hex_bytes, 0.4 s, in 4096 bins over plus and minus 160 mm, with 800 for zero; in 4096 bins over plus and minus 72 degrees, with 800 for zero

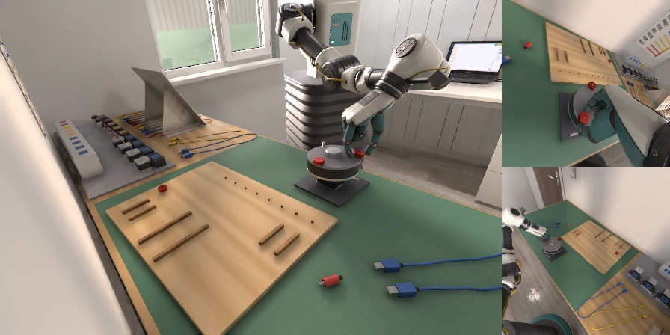R 232 281 552, 0 100 0, -100 0 -10, 16, tips 14 25 124, 15 67 126, 7 45 63, -10 43 56, -22 42 51. Base. Camera 387, -4 48 88, 100 9 0

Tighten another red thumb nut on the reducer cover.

7EF7FD7FB8097F7361D1D80C7FD8018008118018007E58598027ED8387F97F0837800800800
